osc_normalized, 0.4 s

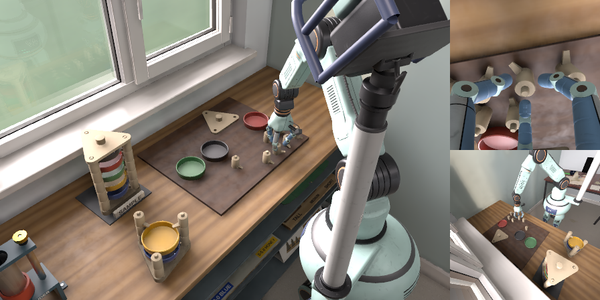R 411 -239 64, 0 0 -100, 64 77 0, 40, tips 0 -28 147, 24 14 146, -24 14 147. Base. Camera -195 761 1041, 50 -56 -66, -74 -67 2

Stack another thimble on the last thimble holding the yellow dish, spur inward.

[0.000, -0.002, -0.107, -0.007, 0.001, 0.009, 0.64, 0.000, 0.042, 0.000, -0.027, -0.013, 0.000, 0.031, -0.016, 0.000, 0.000, 0.000, 0.000]
